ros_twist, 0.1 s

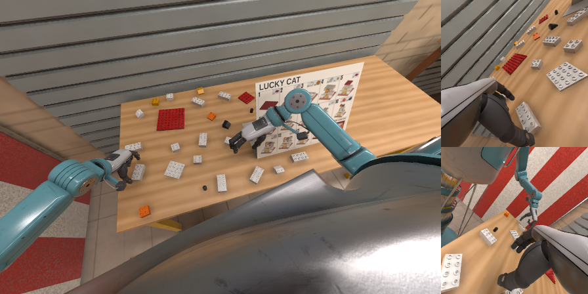R 343 -229 112, 3 17 -98, 17 97 17, 60, tips 15 10 125, 21 84 126, 4 85 125. L 466 168 51, 0 0 -100, -89 46 0, 53, tips 16 0 124, 16 -94 125, 6 -44 74. Base. Head -25 60. Camera 120 -28 611, 46 -21 -86, -42 -91 0

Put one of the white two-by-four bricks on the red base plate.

right_twist: {linear: {x: 0.000, y: 0.000, z: 0.000}, angular: {x: 0.00, y: 0.00, z: 0.00}}
right_gripper: {position: 0.060}
right_thumb: {thumb_x: 0.000, thumb_y: 0.000, thumb_z: 0.000}
right_index: {index_x: 0.000, index_y: 0.000, index_z: 0.000}
right_middle: {middle_x: 0.000, middle_y: 0.000, middle_z: 0.000}
left_twist: {linear: {x: -0.008, y: -0.004, z: -0.072}, angular: {x: 0.00, y: 0.00, z: 0.00}}
left_gripper: {position: 0.054}
left_thumb: {thumb_x: 0.000, thumb_y: 0.000, thumb_z: 0.000}
left_index: {index_x: 0.000, index_y: 0.000, index_z: 0.000}
left_middle: {middle_x: 0.000, middle_y: 0.000, middle_z: 0.000}
cmd_vel: {linear: {x: 0.000, y: 0.000}, angular: {z: 0.00}}
head: {pan: 0.00, tilt: 0.00}
